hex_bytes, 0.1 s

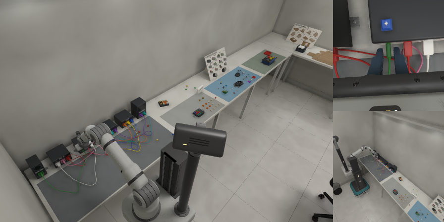R -575 1358 1048, -30 91 30, 70 0 72, 19. Base. Camera 1419, 4 66 75, 100 -6 0

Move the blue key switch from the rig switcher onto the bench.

7C1808712800800800C8D800800800
